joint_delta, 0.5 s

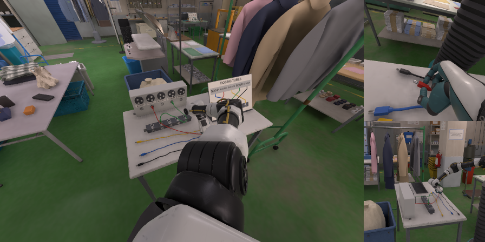R joints -27 72 66 87 -98 -138, 47 -660 847, -33 -24 -91, -49 87 -5, 1, tips 18 36 106, 19 60 108, 7 45 64, -10 43 57, -22 42 51. Torso joints 408. Base. Head -67 45. Camera 25 -82 1514, 27 -65 -71, -92 -39 1

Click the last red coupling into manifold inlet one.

R552442476388493432499t501510495i502489494m500500499r500500500l500500500 B500500500
